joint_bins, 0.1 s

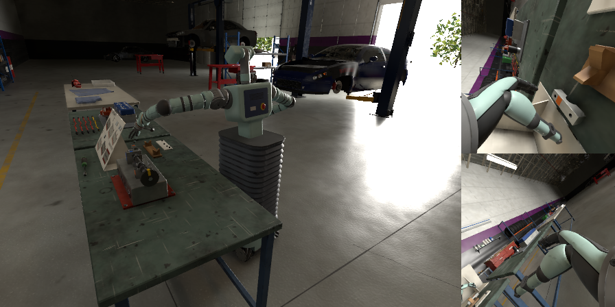R joints -7 73 -23 111 23 35 97, 402 -275 149, 21 98 -5, 98 -20 9, 81, tips 13 -10 103, 18 89 104, 3 90 105. L joints 43 81 -57 78 59 -35 24, 552 574 69, 8 46 -88, -99 17 0, 81, tips 13 10 103, 18 -90 104, 3 -89 105. Torso joints 228. Base. Camera -1099 1230 666, 66 -64 -38, -69 -72 2

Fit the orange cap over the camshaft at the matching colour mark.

128 128 128 128 128 128 128 255 128 128 128 128 128 128 128 128 128 127 126 129 128 124 127 131 255 128 128 128 128 128 128 128 128 128 128 128 128 128
